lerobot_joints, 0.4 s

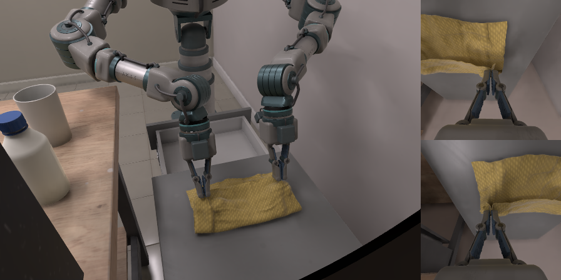R joints 83 27 -87 75 59 -70 56, 672 -150 680, 35 -2 -94, 5 100 0, 2. L joints 85 12 -90 64 62 -68 55, 679 37 680, 34 -2 -94, 5 100 0, 2. Torso joints 211. Camera 1078 -239 1139, -76 21 -61, 29 96 -3
{"right_j1.pos": 83.0, "right_j2.pos": 26.9, "right_j3.pos": -86.6, "right_j4.pos": 75.2, "right_j5.pos": 58.8, "right_j6.pos": -69.6, "right_j7.pos": 55.8, "right_grip.pos": 2, "left_j1.pos": 85.5, "left_j2.pos": 11.7, "left_j3.pos": -90.4, "left_j4.pos": 63.6, "left_j5.pos": 61.8, "left_j6.pos": -67.8, "left_j7.pos": 54.9, "left_grip.pos": 2, "t1.pos": 211.3}

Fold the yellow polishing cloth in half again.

{"right_j1.pos": 79.6, "right_j2.pos": 29.5, "right_j3.pos": -87.7, "right_j4.pos": 81.7, "right_j5.pos": 54.8, "right_j6.pos": -69.1, "right_j7.pos": 61.0, "right_grip.pos": 5, "left_j1.pos": 82.5, "left_j2.pos": 14.6, "left_j3.pos": -91.7, "left_j4.pos": 70.9, "left_j5.pos": 58.2, "left_j6.pos": -67.8, "left_j7.pos": 60.3, "left_grip.pos": 0, "t1.pos": 211.4}
